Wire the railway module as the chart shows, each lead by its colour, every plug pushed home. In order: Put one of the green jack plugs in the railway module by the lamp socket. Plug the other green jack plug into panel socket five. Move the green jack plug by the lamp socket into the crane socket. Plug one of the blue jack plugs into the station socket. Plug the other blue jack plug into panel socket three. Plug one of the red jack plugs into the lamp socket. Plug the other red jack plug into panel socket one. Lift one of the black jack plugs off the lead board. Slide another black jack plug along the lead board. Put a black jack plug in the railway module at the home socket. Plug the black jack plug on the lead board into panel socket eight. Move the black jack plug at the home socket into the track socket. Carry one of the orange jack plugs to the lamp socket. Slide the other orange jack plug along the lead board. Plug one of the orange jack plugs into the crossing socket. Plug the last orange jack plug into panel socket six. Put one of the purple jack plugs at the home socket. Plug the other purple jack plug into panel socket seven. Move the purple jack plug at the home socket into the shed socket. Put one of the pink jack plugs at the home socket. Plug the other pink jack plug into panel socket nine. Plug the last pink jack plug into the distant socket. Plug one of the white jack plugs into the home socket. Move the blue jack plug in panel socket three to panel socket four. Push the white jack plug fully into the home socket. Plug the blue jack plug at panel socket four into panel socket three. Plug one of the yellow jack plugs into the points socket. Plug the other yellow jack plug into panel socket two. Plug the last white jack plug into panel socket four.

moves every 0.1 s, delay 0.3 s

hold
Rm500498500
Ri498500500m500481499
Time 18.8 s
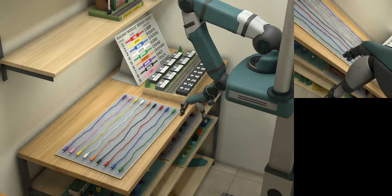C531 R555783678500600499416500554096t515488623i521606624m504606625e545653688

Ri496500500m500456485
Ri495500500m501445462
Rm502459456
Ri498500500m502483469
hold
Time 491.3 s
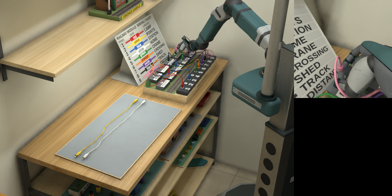C531 R547797873428567517520497598002t518533607i519555608m506545563e610696790

hold
Rt501514492i502487492m500500501
R500501499500500499500t502520488i503482487
R500502500499499497500t502521487i504481486
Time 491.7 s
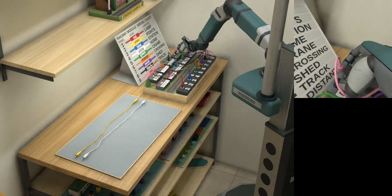C531 R547797873428567517520496598002t518533607i519555608m506545563e609696790

R500502500499498494500
R500502499499497493500m500500499
R500503499498497494500
R500505499498498496500
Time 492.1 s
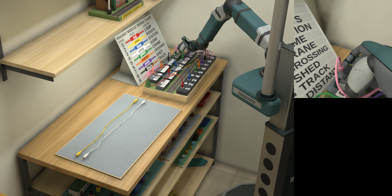C531 R547797873430569516519496598002t518534607i519556608m506545564e610696790

R500507498499499498500
R500508497
R500507496
R499507497
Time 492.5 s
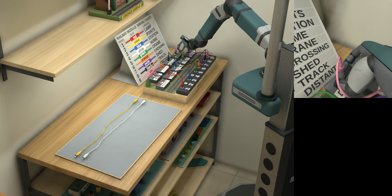C531 R547798873434574513515497599002t518534607i519556608m506545563e610695789

R499508498
R499508499
R500508499
R501509499
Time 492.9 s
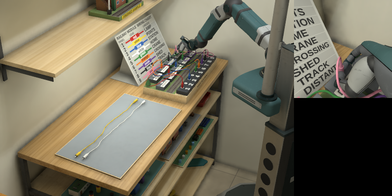C531 R547799873434574513515496599002t518534607i519556608m506545563e609696790

R502509499
R502509498
R501509497
R500510496
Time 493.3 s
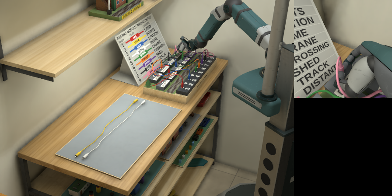C531 R547799873434574513515496599002t519534607i519556608m506545563e609696790

R499510496
R499510497
R499510498
R500506498
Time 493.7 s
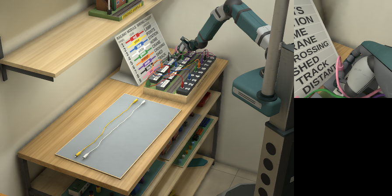C531 R547799873434574513516496599001t519534607i519556608m506545563e609697790

R500502499
R500502499
hold
hold
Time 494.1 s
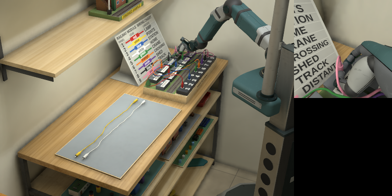C531 R547800873434574513515497599001t519534607i519556608m506545563e609697790

R500501498t501518489i504483488m500500501
Rt500509496i502493494m500499505
R499500499t499499499i500505498m500499509
R500499499t498495500i499509500m500501508
R504494499t498493500i498509500m500500506
R508489499500501500500m500500504
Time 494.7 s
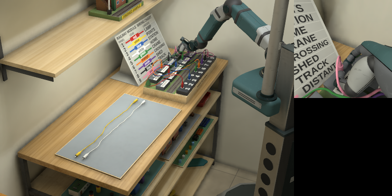C531 R547800873434574512515497599001t519535606i519557607m506544568e609697790

R509486499t500498500i500501500m500500502
R510486498500501500500m500500501
R512482498500501500500i500499500
R514478498500502500500
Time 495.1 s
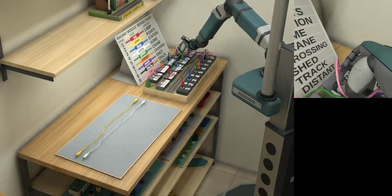C531 R549797873434574513516497599011t517529606i517566607m506544574e611693789

R516475497500502500500
R515477497500502500500
R509485499
R503495500
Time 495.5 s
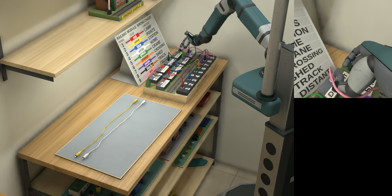C531 R555788872435574515519497598011t518529606i517565608m506544574e615685786

hold
hold
R508482498500501500500
R514465493500501499500
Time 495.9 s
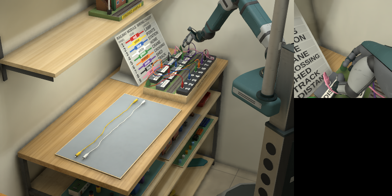C531 R557784871435574516520497598011t518529606i517565608m506544574e616681785

R507456480500497497500
R493461466500492494500
R478472454501487491500
R468483446501483490500
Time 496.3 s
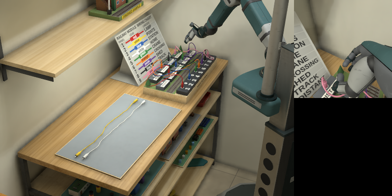C531 R560771866437576515518496598011t518529606i517565608m506544574e620672779

R463492441501481489500
R462497439501480489500
R462499438502479489500
R461500437502479489500
